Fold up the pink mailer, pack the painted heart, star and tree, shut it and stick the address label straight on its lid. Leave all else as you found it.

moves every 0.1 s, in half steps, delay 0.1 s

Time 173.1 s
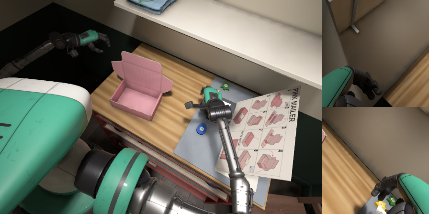C560 R560660353504597524517475595063t515508624i524585626m507586625r490540566l479539560e553617233 L435654433542585530431552450037t515479624i524428625m506427625r490460566l479461560e334643354

hold
hold
hold
hold
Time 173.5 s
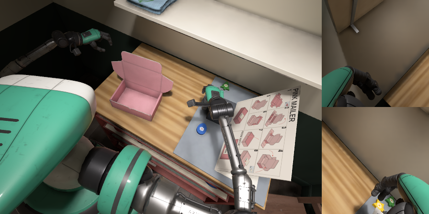C560 R560659353504597524517475595063t515508624i524585626m507586625r490540566l479539560e554617234 L435654434542585531431552450037t515479624i524428625m506427625r490460566l479461560e335643355

hold
hold
hold
hold
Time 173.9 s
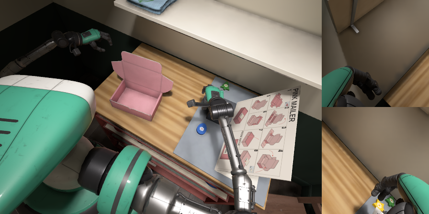C560 R561660353504597524518475595063t515508624i524585626m507586625r490540566l479539560e554617234 L436654434542585530431552450037t515479624i524428625m506427625r490460566l479461560e335643355

R522498520499522493500
R548498542496544484500
R562498554498554480500
R565498554499556482500
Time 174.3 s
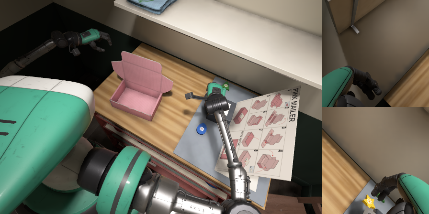C560 R569659360518596520538475589063t515508624i524585626m507586625r490540566l479539560e558631245 L435654434542585531431552450037t515479624i524428625m506427625r490460566l479461560e335643355

R558498550499556482500
R550498547498556480500e494576619
R542500545496556479500e485550618
R540500542496556479500
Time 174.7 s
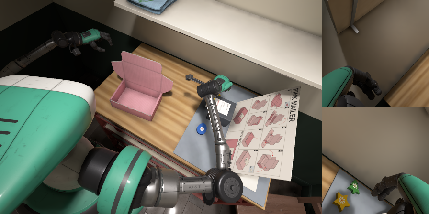C560 R581659370536593507566469568063t515508624i524585626m507586625r490540566l479539560e558648269 L435654434542585531431552450037t515479624i524428625m506427625r490460566l479461560e335643355

R538502541495554480500
R537504539495554480500
R534504539495554480500
R531502536495552480500
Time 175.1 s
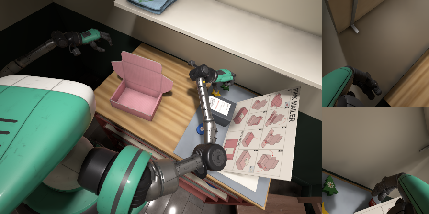C560 R589659378548587487583460539063t515508624i524585626m507586625r490540566l479539560e550651292 L435654434542585531431552450037t515479624i524428625m506427625r490460566l479461560e335643355

R519500523498532486500
R505500509499512493500
hold
hold
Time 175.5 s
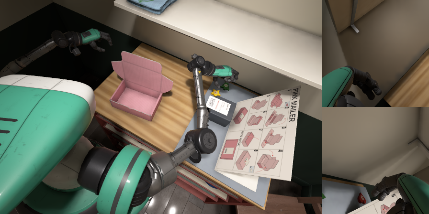C560 R592659381551583479585455528063t515508624i524585626m507586625r490540566l479539560e546650300 L435654434542585531431552450037t515479624i524428625m506427625r490460566l479461560e335643355

hold
hold
R504520510504486519500
R508540517507474537500
R509544519510468546500
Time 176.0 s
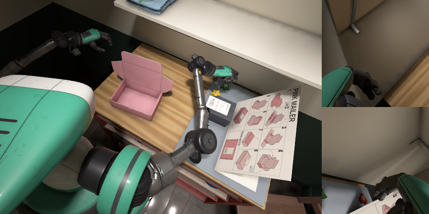C560 R592662382545588483587462533063t515508624i524585626m507586625r490540566l479539560e547651298 L435654434542585530431552450037t515479624i524428625m506427625r490460566l479461560e335643355

R508538520510466546500
R508534517510466546500
R508534514510466543500
R505546511509472536500e506504486
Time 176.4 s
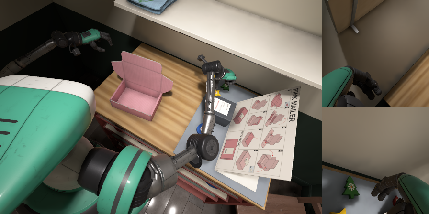C560 R593671387515599496585489552063t515508624i524585626m507586625r490540566l479539560e548652295 L435654434542585531431552450037t515479624i524428625m506427625r490460566l479461560e335643355

R505562509505480526500
R504568504504490513500
R500560503
R499536499
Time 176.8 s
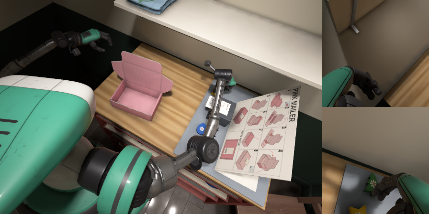C560 R593684388500600500579500562063t515508624i524585626m507586625r490540566l479539560e548655293 L435654434542585531431552450037t515479624i524428625m506427625r490460566l479461560e335643355

R499512499500500500500
hold
hold
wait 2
Re507490496
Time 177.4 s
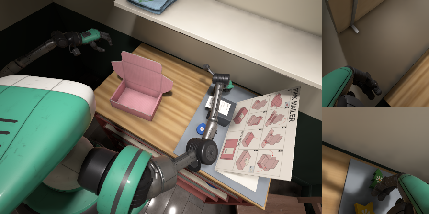C560 R593687388500600500579500562063t515508624i524585626m507586625r490540566l479539560e548656293 L435654434542585531431552450037t515479624i524428625m506427625r490460566l479461560e335643355

R499498501e514476492
Re517468489
R500498500e517464489
R500498500e516462488
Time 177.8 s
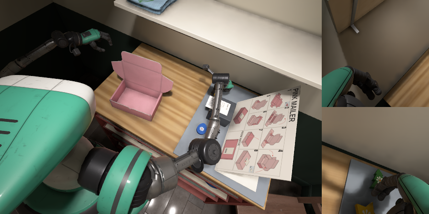C560 R593687388500600500579500562063t515508624i524585626m507586625r490540566l479539560e551650291 L435654434542585531431552450037t515479624i524428625m506427625r490460566l479461560e335643355

Re514464492
Re512466492
Re510466493
Re509464495
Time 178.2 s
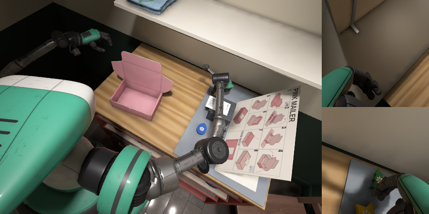C560 R593688388500600500579500562063t515508624i524585626m507586625r490540566l479539560e554642290 L435654434542585530431552450037t515479624i524428625m506427625r490460566l479461560e335643355

R497498500e506464497
Re504464499
R499498501500498500500e503466500
Re501476499
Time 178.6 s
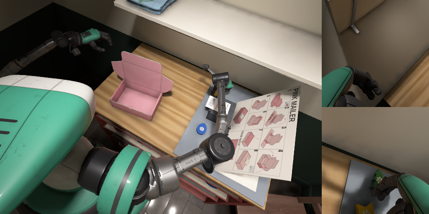C560 R593687388500600500579500562063t515508624i524585626m507586625r490540566l479539560e555635289 L435654434542585531431552450037t515479624i524428625m506427625r490460566l479461560e335643355

hold
hold
hold
R501502499
R500506497
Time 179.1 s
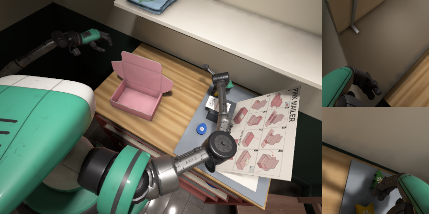C560 R593687388500600500578500562063t515508624i524585626m507586625r490540566l479539560e555634289 L435654434542585531431552450037t515479624i524428625m506427625r490460566l479461560e335643355

R500510497
R500512497
R501512499
R501510499
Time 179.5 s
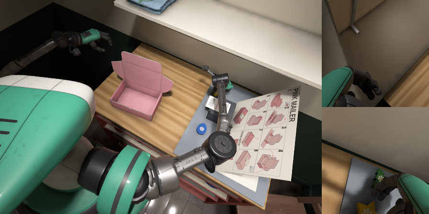C560 R593690388500600500578500562063t515508624i524585626m507586625r490540566l479539560e555635289 L435654434542585531431552450037t515479624i524428625m506427625r490460566l479461560e335643355

R500510500
R500510500
R499510499
R499510499
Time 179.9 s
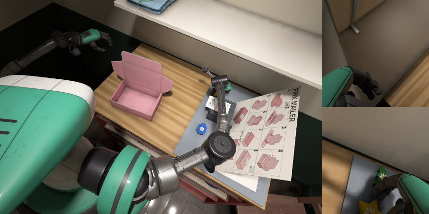C560 R593692388500600500578500562063t515508624i524585626m507586625r490540566l479539560e555635289 L435654434542585531431552450037t515479624i524428625m506427625r490460566l479461560e335643355

R499512499
R500498500m499500501
hold
hold
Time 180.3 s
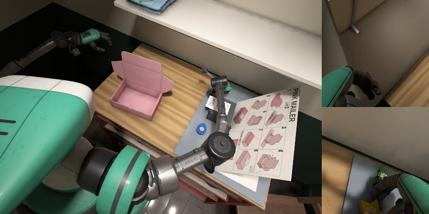C560 R593692388500600500578500562063t515508624i524585626m506586625r490540566l479539560e555635289 L435654434542585531431552450037t515479624i524428625m506427625r490460566l479461560e335643355

hold
hold
hold
R500498497m501500500
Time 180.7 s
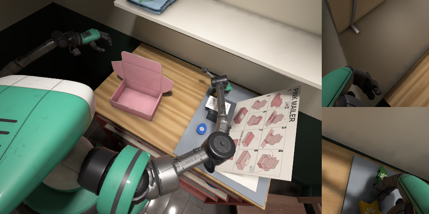C560 R593692388500600500578500562064t515507624i524585626m506586626r490540566l479539560e555635289 L435654434542585531431552450037t515479624i524428625m506427625r490460566l479461560e335643355

hold
R500496500
hold
R500498500
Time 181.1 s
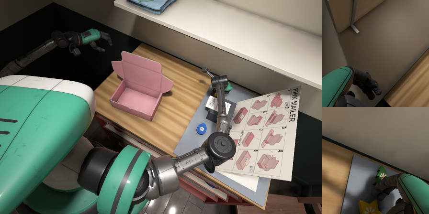C560 R593692388500600500578500562064t515507624i524585626m507586626r490540566l479539560e555635289 L435654434542585531431552450037t515479624i524428625m506427625r490460566l479461560e335643355

hold
Rt500503500i500498500m499497500
R497500500t500505500i500496500m499495500
R494500500500502500500t500505500i500496500m500495500
Rt500505500i500495500m500495500
Rt500504500i500495500m500495500
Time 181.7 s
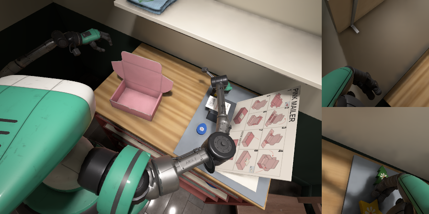C560 R593692388500600500579500562055t515512624i524582626m506581626r490540566l479539560e555635289 L435654434542585531431552450037t515479624i524428625m506427625r490460566l479461560e335643355

R499498499t500504500i500495500m500494500
Rt500504500i500495500m500494500
Rt500499500i500499500m500499500
Rt500505500i500498500m500498499l500500499
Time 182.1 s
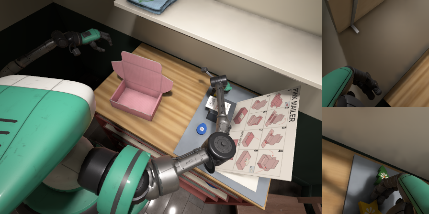C560 R592692388500600500579500562049t515513625i524577626m506576626r490540566l479539560e555635289 L435654434542585531431552450037t515479624i524428625m506427625r490460566l479461560e335643355

Rt501510499i499497499m500497498r500500497l500500498
Rt501514498i499495499m500495498l501500497
Rt501512498r500500497
Rt500512498i499493499m500493499r500500497l501501497
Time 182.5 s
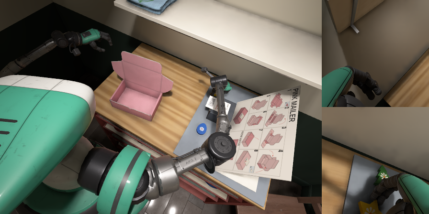C560 R592692388500600500579500562047t515515624i524577625m506577625r490540563l479539557e555635289 L435654434542585531431552450037t515479624i524428625m506427625r490460566l479461560e335643355

Rr500500497
Rr500500497l500500498
Rr500500497l500500498
hold
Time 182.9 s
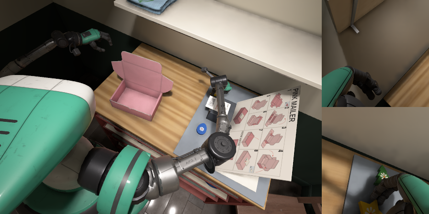C560 R592692388500600500579500562047t515515624i524577625m506576625r491540560l479539554e555635289 L435654434542585531431552450037t515479624i524428625m506427625r490460566l479461560e335643355

R500494500r500501498l500501498
R500470500
R499442499503498497500
R496420498512494492500r499501499l500501499
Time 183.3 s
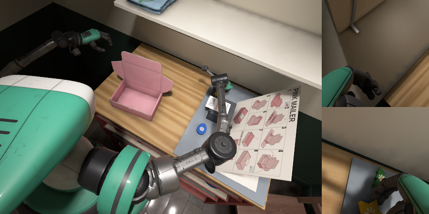C560 R593686388500600501578499562047t515515624i524577625m506576625r491541558l479540552e556634288 L435654434542585530431552450037t515479624i524428625m506427625r490460566l479461560e335643355

R492412497524488485500
R481414488536482480500
R464422473540478476500r500501499l500501499
R438436451525480482500
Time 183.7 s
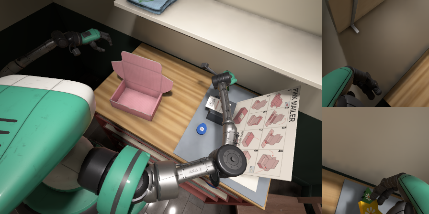C560 R589668386513596525569474568047t515515624i524577625m506576625r490541557l478541552e560631272 L435654434542585530431552450037t515479624i524428625m506427625r490460566l479461560e335643355

R416448434505484490500
R402460431492488497500
R393472433484492501500
R389482440483496505500e499484476
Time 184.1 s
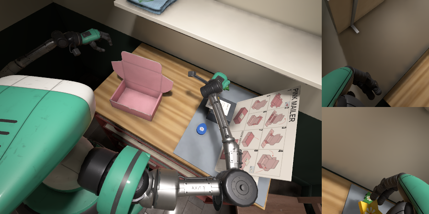C560 R569659372515596525561472574047t515515624i524576625m506576625r490542556l478542551e560629258 L435654434542585530431552450037t515479624i524428625m506427625r490460566l479461560e335643355

R386488446484498509500
R386488448483500511500
R384490447483500511500
R384488450483500511500
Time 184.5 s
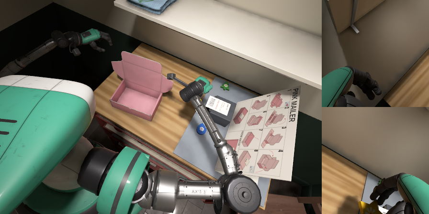C560 R544656360509599515562483577047t515515624i524576625m506576625r490542556l478542551e560627257 L435654434542585530431552450037t515479624i524428625m506427625r490460566l479461560e335643355

R381490453483500511500
R378494464483500511500
R376500476484500509500e493478586
R375510502487494507500e487476603
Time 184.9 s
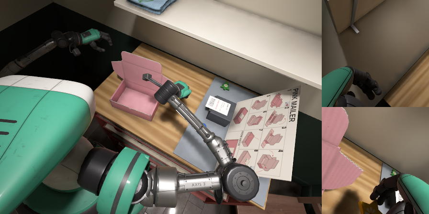C560 R519655352502600505563495577047t515515624i524576625m506576625r490542556l478542551e560624269 L435654434542585531431552450037t515479624i524428625m506427625r490460566l479461560e335643355

R376520523490486504500
R381530543494476503500
R388534556497470503500
R393536562499466501500
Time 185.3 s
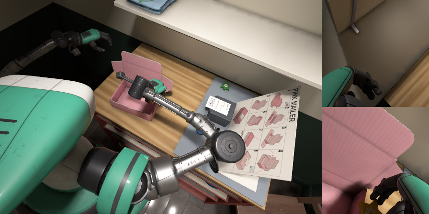C560 R494660360500600500550500586047t515515624i524576625m506576625r490542556l478542551e553623293 L435654434542585531431552450037t515479624i524428625m506427625r490460566l479461560e335643355

R393536562500466500500e448506590
R393536562501466501500
R398538561501468501500
R424560544501476501500
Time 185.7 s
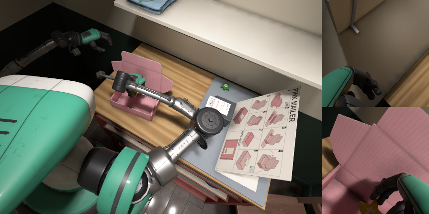C560 R471668373501600499528500596047t515515624i524576625m506576625r490542556l478542551e541626311 L435654434542585531431552450037t515479624i524428625m506427625r490460566l479461560e335643355

R457582527501486501500
R483590511e491538508
R496588504501498501500e499534501
R501574501
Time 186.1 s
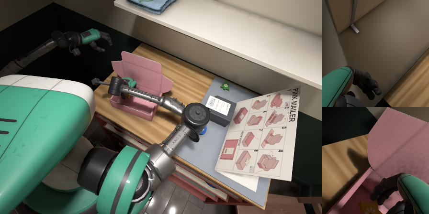C560 R465686376500600500521500598047t515515624i524576625m506576625r490542556l478542551e538633315 L435654434542585531431552450037t515479624i524428625m506427625r490460566l479461560e335643355

R503556500
R501528501
hold
hold
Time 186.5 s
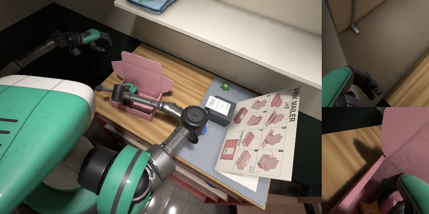C560 R465694376500600500521500598047t515515624i524576625m506576625r490542556l478542551e537637315 L435654434542585531431552450037t515479624i524428625m506427625r490460566l479461560e335643355

hold
Rt500509499i500496500m500496499r500501500 L459482514501504499500
Rt500503500i500499500m500498500 L423466526502508496500
R499498499t500499500i500501500m500501500r500499500 L437472521
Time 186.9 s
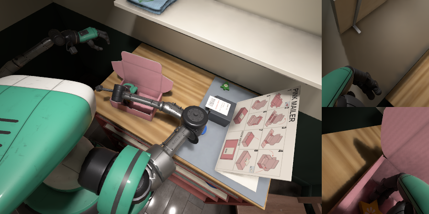C560 R466694376500600500521500598047t515515624i524577625m506576625r490543556l478542551e538637315 L428650437544584530430554453037t515479624i524428625m506427625r490460566l479461560e332641352

R499492499t500499500i500501500m500501500r500499500 L477490508
R501460499t500498500i500502500m500502500 L499498501
R503422500t500498500i500503500m500502500e504462499
R503398497t500495500i500506500m500507500r500500501l500499501e504450499
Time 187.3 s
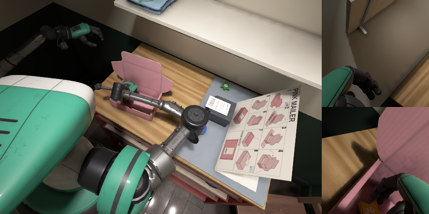C560 R466686376500600500521500598052t515512624i524579625m506579626r490542556l478542551e538633315 L425649438545584530430554453037t515479624i524428625m506427625r490460566l479461560e332641352

R510394490500496500500t500490500i500511500m500512500r500498503e512450489
R545420472501488499500t500490500i500511500m500512500r500499506l501498505e545468452
R585448453504482499500l500499503e574482406
R608468440504478502500r500500503l501498504
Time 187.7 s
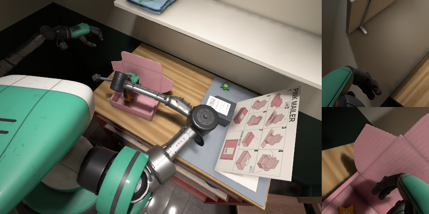C560 R475668371500600502514498599074t515502624i524591626m506591626r490540561l478540555e547626304 L424649438545584530430554453037t515479624i524428625m506427625r490460566l479461560e332641352

R612472435504476502500r500500502l500499504
R611476437504476499500r500500502
R608476440504476499500r500500502
R609480441501482499500r500500502l500500502
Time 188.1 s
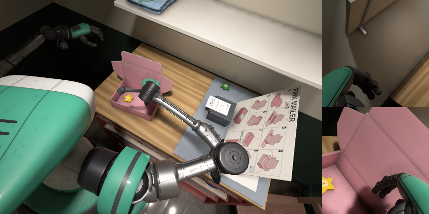C560 R498663358499600505496495600076t515501624i524592625m506592626r490540564l478539559e560627271 L425649438545584530430554453037t515479624i524428625m506427625r490460566l479461560e332641352

R614486443500488500500r500500502
R618494447499500499500
R620502450497510500500
R620506453497516500500
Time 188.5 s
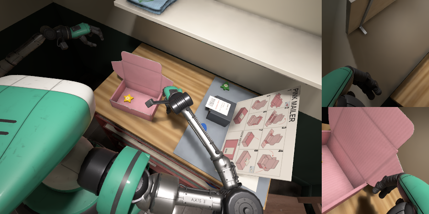C560 R523661346499600506495494600076t515501624i524592625m506592626r490540566l478539560e558627242 L425649438545584530430554453037t515479624i524428625m506427625r490460566l479461560e332641352

R619508454496516498500e474504420
R617506453496516498500e472506438
R617506453494518500500e475504447
R617506453496518498500e477502458
